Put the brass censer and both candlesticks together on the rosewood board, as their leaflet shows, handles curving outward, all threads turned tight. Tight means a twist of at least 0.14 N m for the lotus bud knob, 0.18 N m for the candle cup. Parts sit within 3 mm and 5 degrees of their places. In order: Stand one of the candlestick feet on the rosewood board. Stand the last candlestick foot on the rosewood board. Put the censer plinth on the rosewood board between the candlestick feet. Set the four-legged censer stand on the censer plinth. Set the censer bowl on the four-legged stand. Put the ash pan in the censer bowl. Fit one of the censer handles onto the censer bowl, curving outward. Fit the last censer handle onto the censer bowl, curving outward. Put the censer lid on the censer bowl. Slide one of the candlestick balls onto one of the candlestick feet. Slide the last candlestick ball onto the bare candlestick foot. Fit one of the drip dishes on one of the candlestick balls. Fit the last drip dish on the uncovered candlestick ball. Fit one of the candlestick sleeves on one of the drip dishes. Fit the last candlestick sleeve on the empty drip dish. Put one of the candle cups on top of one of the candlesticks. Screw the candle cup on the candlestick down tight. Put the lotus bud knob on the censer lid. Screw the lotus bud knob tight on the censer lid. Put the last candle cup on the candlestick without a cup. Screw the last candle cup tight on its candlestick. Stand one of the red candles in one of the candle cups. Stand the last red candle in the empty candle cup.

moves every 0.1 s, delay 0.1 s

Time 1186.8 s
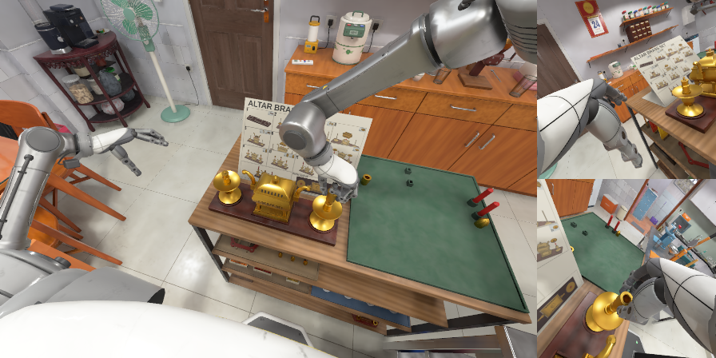C550 R547617334500600500592500460021t515532634i526569635m506568635r489545562e573508311 L410617370544589512445537426104t509510633i525388635m506387635r489387631e373609263

R500500498500557501500t500513497r500502499
R500500498500557501500t500514496
R501500498500556501500t500514496e533514496
R501501499500556501500t500514496m501494498
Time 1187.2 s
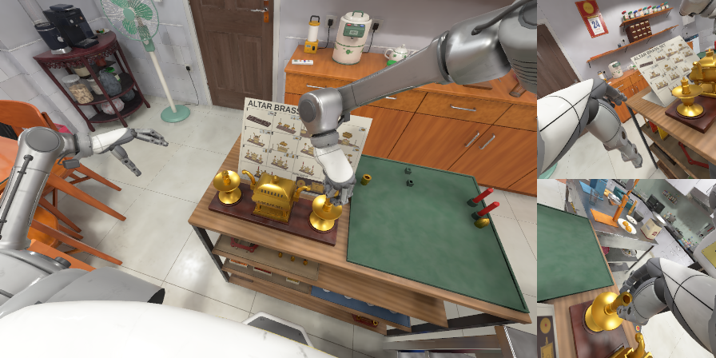C550 R547617334501600500522500403021t515531634i526569635m506568635r489547560e587517311 L410617370544589512445538426104t509510633i525388635m506387635r489387631e373609263

R500500499500557501500t500514496
R500500498500557501500t500513496
R501500498500557501500t500513496e543498479
R501500499500557501500t500514496m499495498
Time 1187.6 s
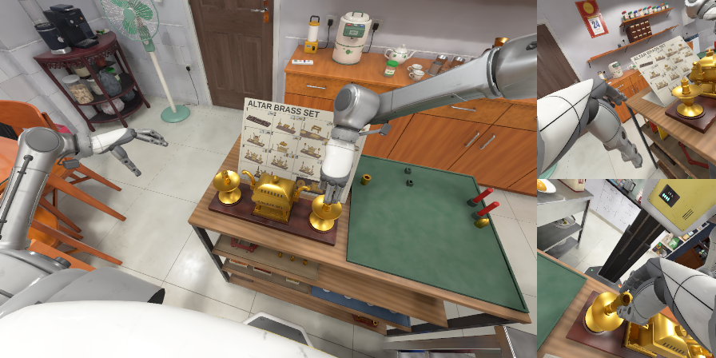C550 R546617334501600500452500412021t515531634i526569635m507568635r489547560e600518306 L410617370544589512445538426104t509510633i525388635m506387635r489387631e372609263

R500500499501557501500t500514496
R501500498501557501500t500514497
R501499498501557501500t500514497m500497499
R500499498501556501500t500514497
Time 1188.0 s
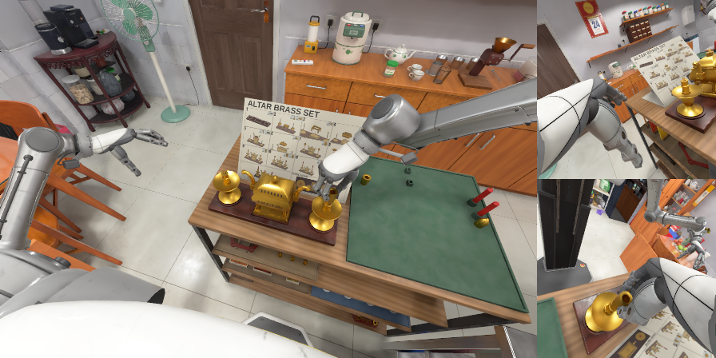C550 R546617335501600499403501477021t515531634i525569635m506567635r489547560e616514295 L410617370544589512445538426104t509510633i525388635m506387635r489387631e372609263

R500500498501556501500t500514496
R500500498501557500500t499514496
R500499498501557500500t499514496
R500500498501557500500t499514496
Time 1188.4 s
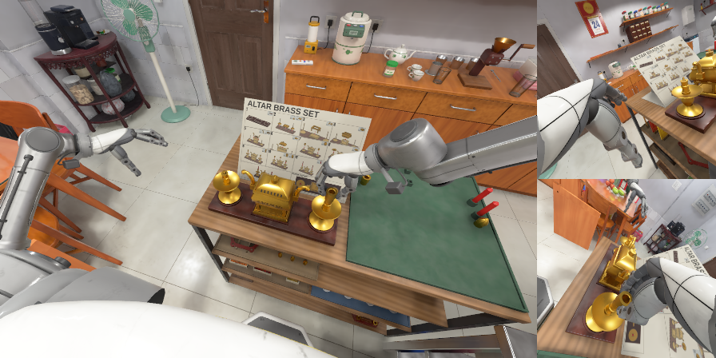C550 R546617335500600499417501556021t515531634i525569635m507567635r489547560e622509288 L409617370544589512445538426104t509510633i525388635m506387635r489387631e372609264

R501500498501556499500t499514496
R501500498501556499500t499514496e468498525
R500500498501557499500t499514496
R499499498501557498500t499514496e461509530
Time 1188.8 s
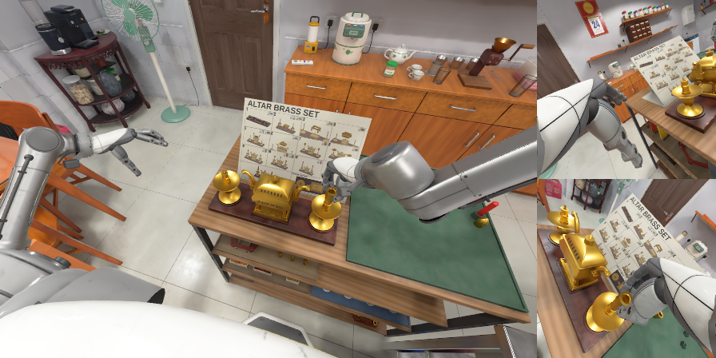C550 R547617335499600498486502599021t515531634i525569635m507567635r489547560e615507293 L410617370544589512445537426104t509510633i525388635m506387635r489387631e372609264

R500500498500556498500t499514496
R501500498500554498500t499514496i499492498e454504525
R500499498500546497500t499514496
R499499498500535497500t499514496
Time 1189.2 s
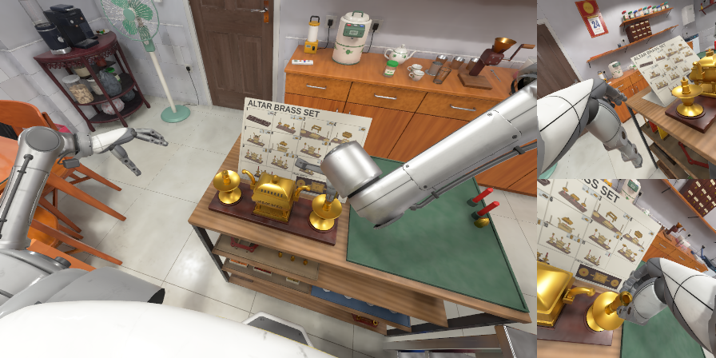C550 R547617335498600499563502578021t515531634i525569635m507567635r489547560e599509304 L410617370544589512445537426104t509510633i525388635m506387635r489387631e372609264

R499499498500519498500t498514496
R500499498500507499500t498514496
Rt498513496
Rt498513496
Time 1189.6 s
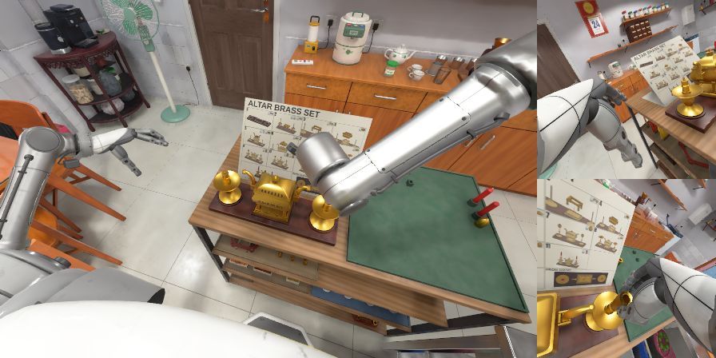C550 R547617334500600499585501553021t515532634i526569635m507568635r489547560e592510307 L410617370544589512445537426104t509510633i525388635m506387635r489387631e373609263

R500499500t498513496
Rt498513496
Rt498513496
Rt498512497i499493498m500497499
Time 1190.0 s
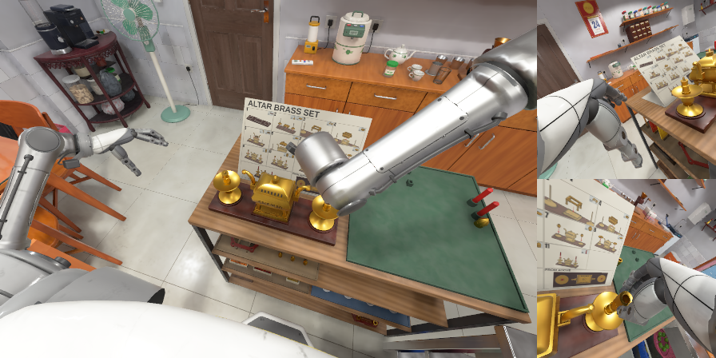C550 R547617335500600499585500553021t515532634i526569635m507568635r489547560e592510307 L410617370544589512445538426104t509510633i525388635m506387635r489387631e373609264

Rt499505499i500497499m500499500
Rt500499500i500501500m500501500
hold
Rm500501500
Rt500500499i500501500m500501500
Rt500499500i500502500m500502500
Rt500498500i500503500m500503500
Rt500498500
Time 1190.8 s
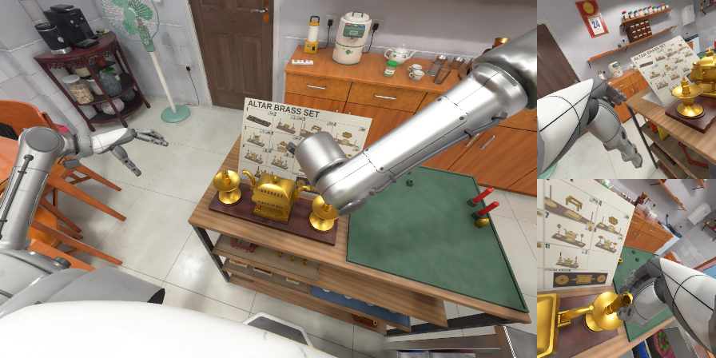C550 R547617335500600499585500553026t515529634i526572636m507570635r489547560e592510307 L410617370544589512445538426104t509510633i525388635m506387635r489387631e373609264

Ri500502500r500499501
Rm500502500r500498505
R501500498501491500500r500499506
R501500499501478500500t500500501r500499506
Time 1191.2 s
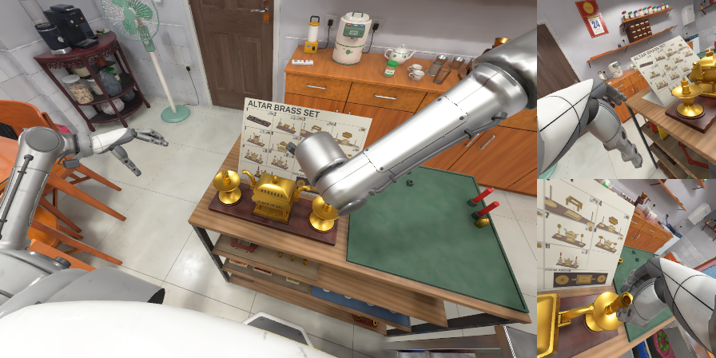C550 R547617335500600499584500554031t515527634i526574636m507573635r489545563e592510307 L410617370544589512445538426104t509510633i525388635m506387635r489387631e373609263

R502499499500463501500r500499505e525498488
R501499499500452501500r500498504
R501499498500445501500r500499503e547501476
R501500497500443501500
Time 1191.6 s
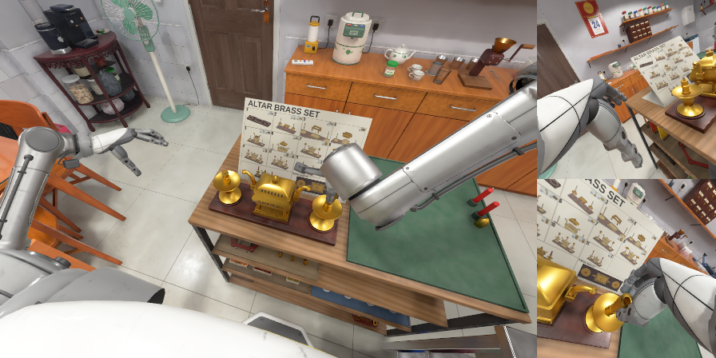C550 R547617335501600499541500591031t515527635i526575636m507574635r489544570e602509303 L410617370544589512445538426104t509510633i525388635m506387635r489387631e373609263

R501499498500443501500e547503469
R501499499500443502500e540501469
R501499498500443502500
R501499498500443502500
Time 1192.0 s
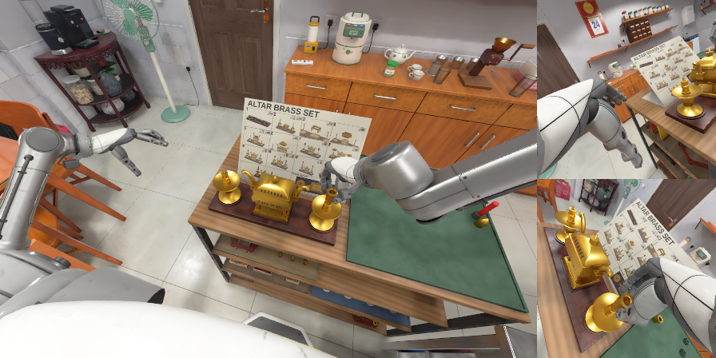C550 R546617335501600499460501591032t515526635i526575636m507574635r489544571e619509291 L410617370544589512445538426104t509510633i525388635m506387635r489387631e372609264

R502499499500443502500
R502499499499443502500
R501499499499444501500e487506515
R500499499499444501500
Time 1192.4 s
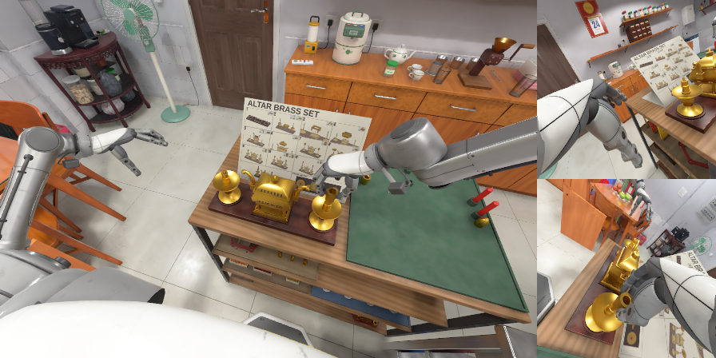C550 R546617335500600500405500531031t515527635i526575636m507574635r489544571e622509288 L410617370544589512445538426104t509510633i525388635m506387635r489387631e372609264

R501500499499444500500
R501499499499443500500e471518529
R501499498499443500500
R501500498499444500500
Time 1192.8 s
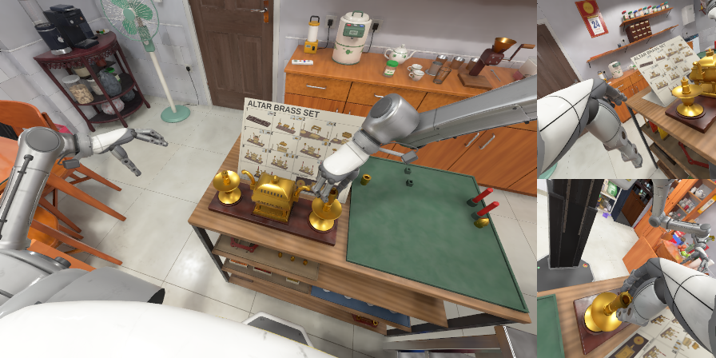C550 R546617335500600501413500451031t515527635i526575636m507574635r489544571e614514297 L410617370544589512445537426104t509510633i525388635m506387635r489387631e372609263

R500499499499443499500
R500499499499443499500
R500499498499443499500
R500499498500444499500e453497516
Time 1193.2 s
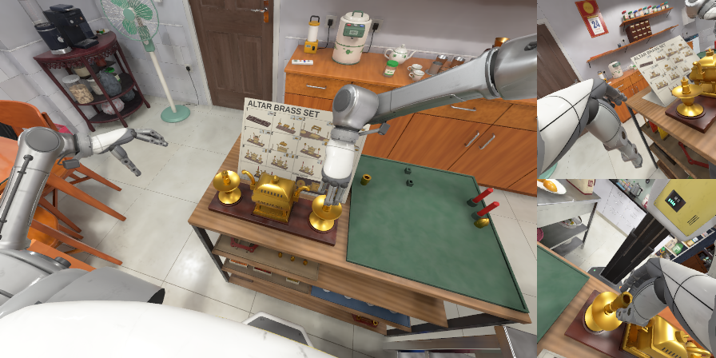C550 R547617334499600500488500401031t515527635i526575636m507574635r489544571e594519309 L410617370544589512445537426104t509510633i525388635m506387635r489387631e373609263

R500499498500444499500
R500498498500443498500
R500498499500443499500e464484503
R501499499500443499500
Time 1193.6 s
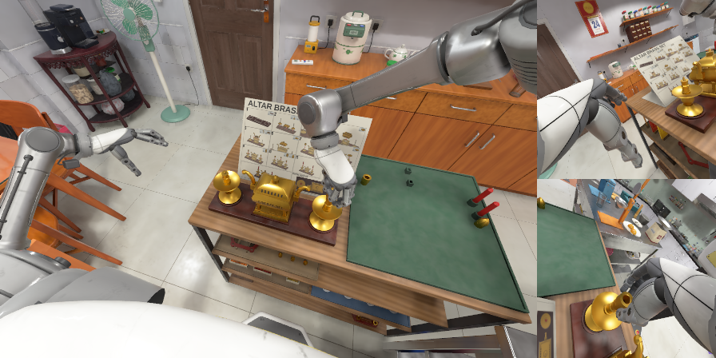C550 R547617334499600500557500418031t515527635i526575636m507574635r489544571e582515312 L410617370544589512445537426104t509510633i525388635m506387635r489387631e373609263

R501499499501443499500
R500498499501443499500
R500498499501444499500e486477492
R501499498500444499500
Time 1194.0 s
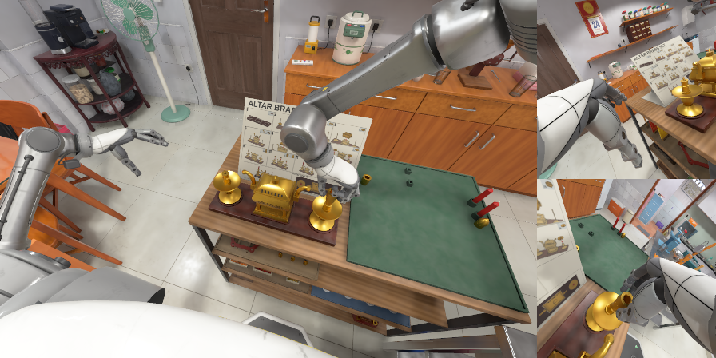C550 R547617335499600500599500487031t515527635i526575636m507574635r489544571e573507310 L410617370544589512445538426104t509510633i525388635m506387635r489387631e373609263

R500498498500451500500
R500498498500461500500
R500499499501476500500e499490495
R501499499501490500500
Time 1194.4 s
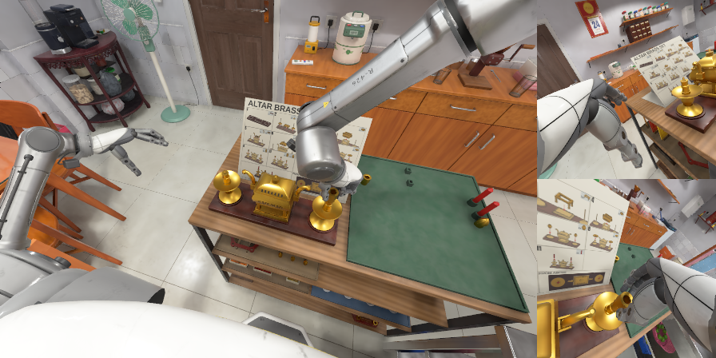C550 R547617335500600499587501550031t515527635i526575636m507574635r489544571e573498307 L410617370544589512445538426104t509510633i525388635m506387635r489387631e373609264

hold
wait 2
R501499498t500502500i500499500m500499500
Rt501506500i500495500m500495500
Rt501506500i500494500
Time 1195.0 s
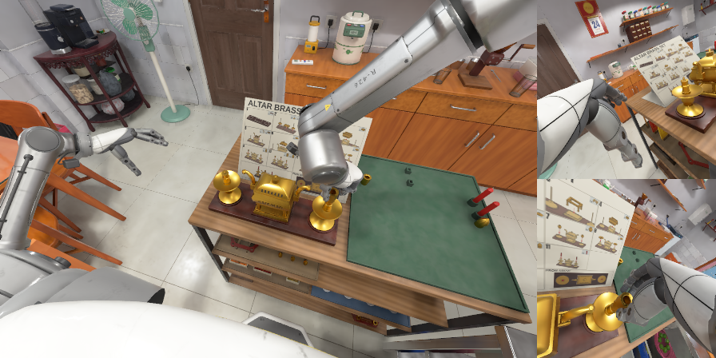C550 R547617335500600500584500554031t515527635i526574636m507574635r489544571e572496306 L410617370544589512445537426104t509510633i525388635m506387635r489387631e373609263

Rt500501500i500494500m500495500
Ri500494500m500494500
Rt501505499i500498499m500498499
Rt501512497i499497498m500498498r500500499
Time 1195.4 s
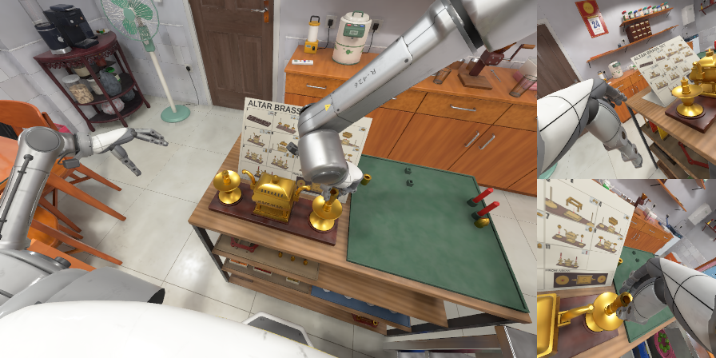C550 R547617335500600500585500553024t515529635i526569636m507569636r489544571e572496306 L410617370544589512445537426104t509510633i525388635m506387635r489387631e373609263

Rt502518496i499495498m500496498r500500497
R501500499t502518495i499493498m500494497
R501501499500502500500t502516496i499492498r500500497
R501501499500513500500t501515496r500500497
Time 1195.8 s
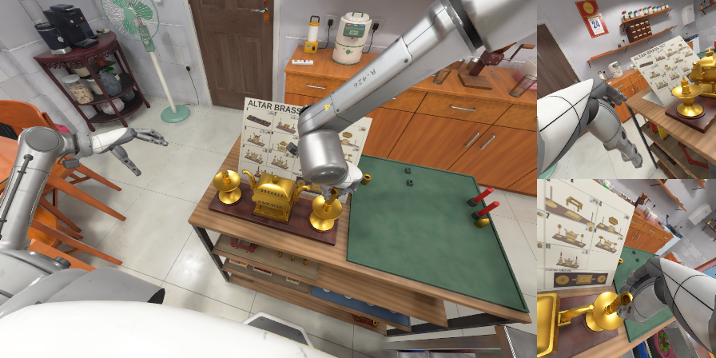C550 R547617335500600500585500553021t515532635i526569635m507569635r489544568e572497306 L410617370544589512445538426104t509510633i525388635m506387635r489387631e373609264

R501500499500526500500t501516496r500500497
R501500499500540500500t501516496r500501497
R501501499500551500500t501516495r500501497
R501501499500556500500t501516495r500501497e502525511
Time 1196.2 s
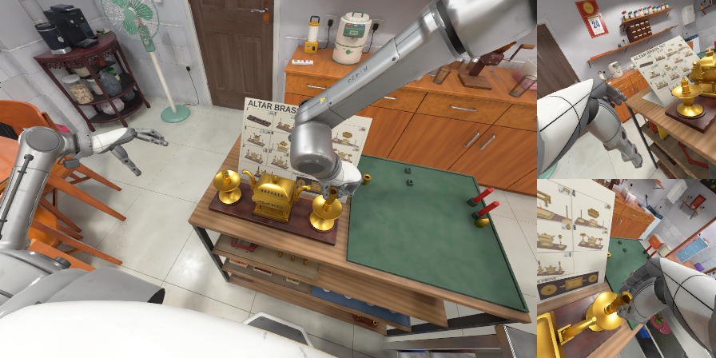C550 R547617335500600500598500521021t515531635i526569635m507568635r489544565e572501308 L410617370544589512445538426104t509510633i525388635m506387635r489387631e373609264

R501500499500557500500t501516495r500501497
R501500499500557500500t501516496
R501500499499557501500t501516496r500501498
R501500498500557501500t501515496r500501499e524522503
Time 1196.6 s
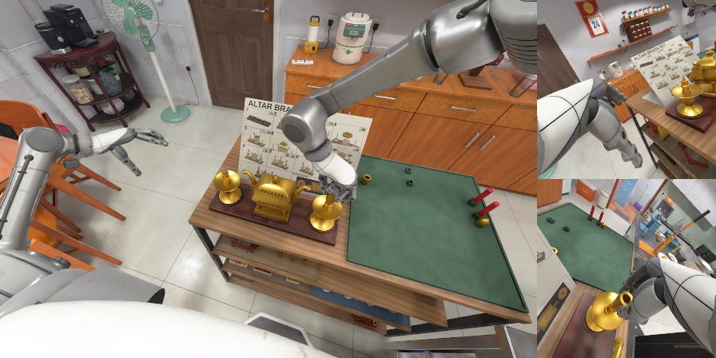C550 R547617334500600500582500442021t515532634i526569635m507568635r489545561e575511312 L410617370544589512445537426104t509510633i525388635m506387635r489387631e373609263

R501500498500557500500t501516496
R501500498500557500500t501516496
R501500498500557501500t501516496e538511492
R501500498500557501500t501516496m499495499
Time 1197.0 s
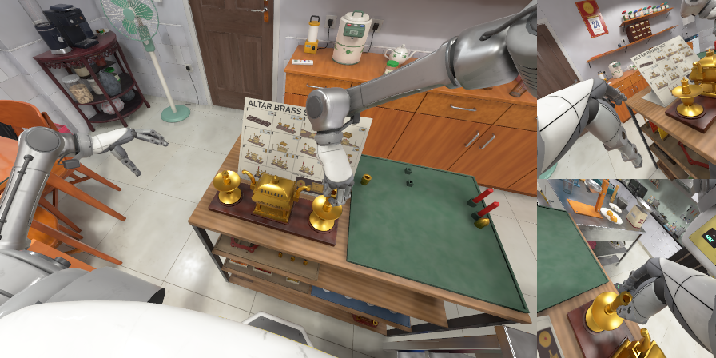C550 R547617334501600500512500401021t515532635i526569635m507568635r489546560e588517311 L410617370544589512445538426104t509510633i525388635m506387635r489387631e373609263

R501500498500557501500t501516496
R501500498500557501500t501516496e544500479
R501500498500557501500t501516495m500495498
R501500498500557501500t501516495i498492498
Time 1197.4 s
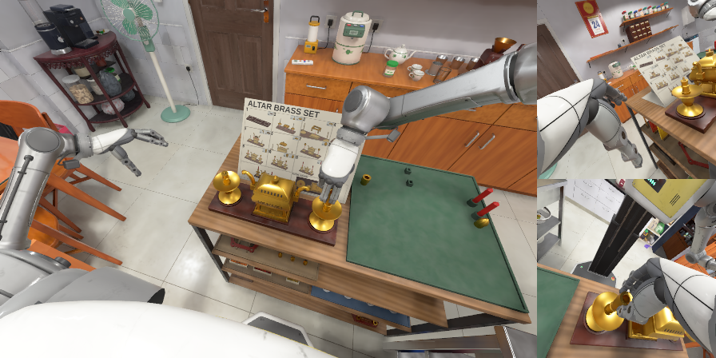C550 R547617335501600500435501424021t515532635i526569635m506568635r489546560e605518304 L410618370544589512445538426104t509510633i525388635m506387635r489387631e372609263

R500500498501557501500t501516495
R500500498501557501500t501516496
R501500498501557501500t501516496
R501500499501557501500t501516496
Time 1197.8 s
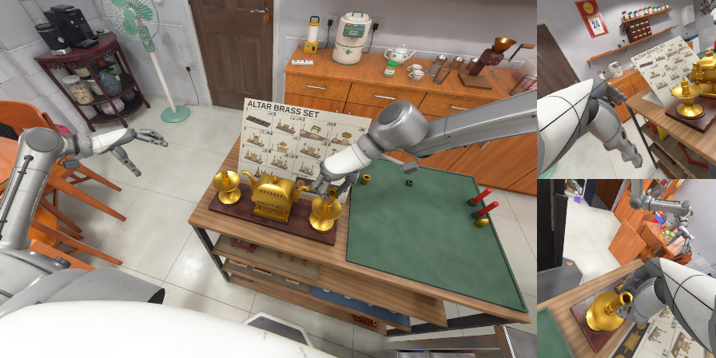C550 R546618335501600499400501497021t515531634i526569635m506567635r489546560e619514293 L410617370544589512445538426104t509510633i525388635m506387635r489387631e372609263

R500499499501557501500t501516496m500496499
R500499499501557501500t501516496
R500500498501557500500t501516496
R501500498501557499500t501516495
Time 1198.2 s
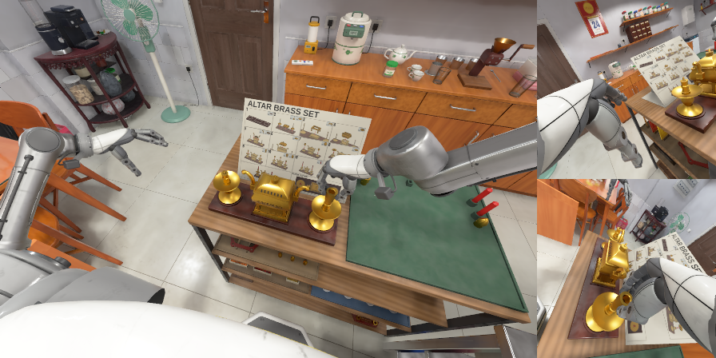C550 R546617335500600499430501572021t515531635i526569636m506568635r489546560e622508288 L410618370544589512445538426104t509510633i525388635m506387635r489387631e372609264

R501500498501557499500t501516495e469499524
R501500499501557499500t501516495e465506528
R501500499500557499500t501516495
R500500498500557498500t501516495e464519530
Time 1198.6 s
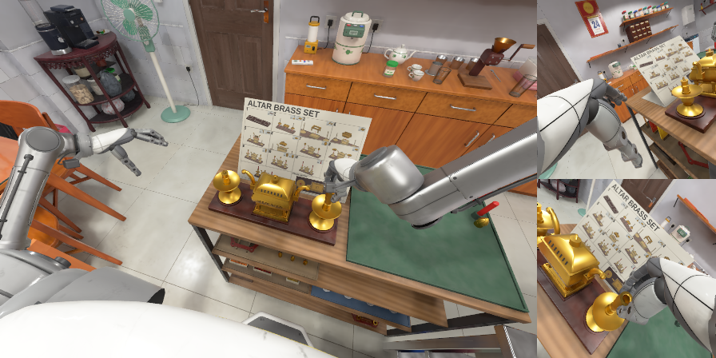C550 R547617335499600499506501600021t515532634i526569636m506568635r489546560e612508296 L410617370544589512445537426104t509510633i525388635m506387635r489387631e372609264

R500500497500555498500t501516496
R501500497500546498500t501515496
R500500498500535498500t501515496
R500500498500520498500t501516495
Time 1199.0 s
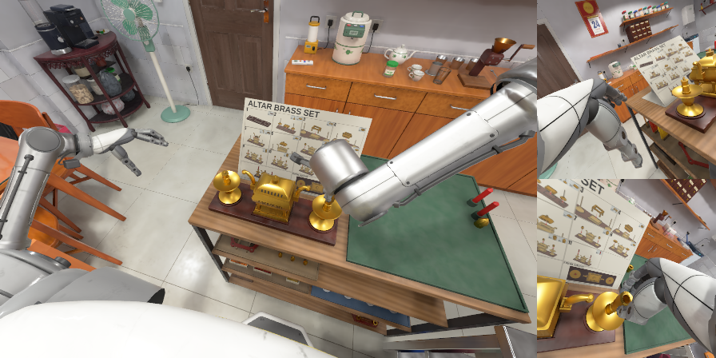C550 R547617335499600500574501567021t515531634i526569636m506568635r489546560e599514306 L410617370544589512445537426104t509510633i525388635m506387635r489387631e373609264

Rt500516495
Rt500516495
R501499499500500500500t500516496
R501499499t500516496
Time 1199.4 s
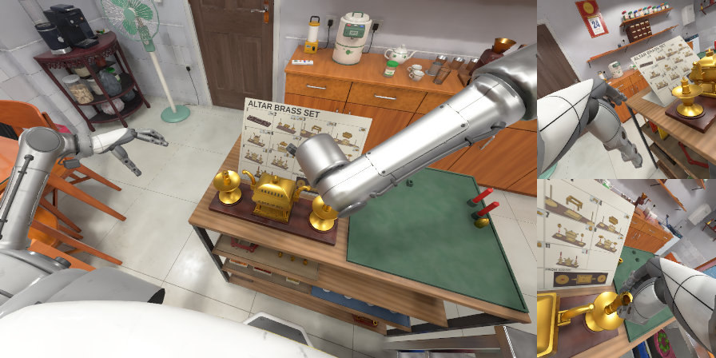C550 R547617335500600500585500553021t515531634i526569636m506568635r489546560e595515308 L410617370544589512445538426104t509510633i525388635m506387635r489387631e373609264

Rt500516496
Rt500512497i499494498m500497499
Rt500504499i500498499m500499499
Rt500499500i500501500m500501500
hold
Ri500501500m500501500
Rt500500499i500501500m500501500
Rt500498499i500503500m500503500
Rt499497499i500504500m500504500
Rt499497500
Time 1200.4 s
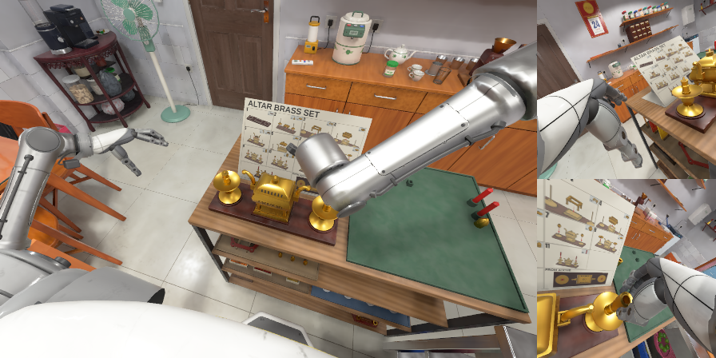C550 R547617335500600499585500553026t515528634i526571636m506570635r489546560e595514308 L410617370544589512445538426104t509510633i525388635m506387635r489387631e373609263

Rt500499500m500502500r500499503
R501499499500498500500m500501500r500498506
R501500499500488500500t500501500m500501500r500497507
R501500499500475500500r500498507e515498493
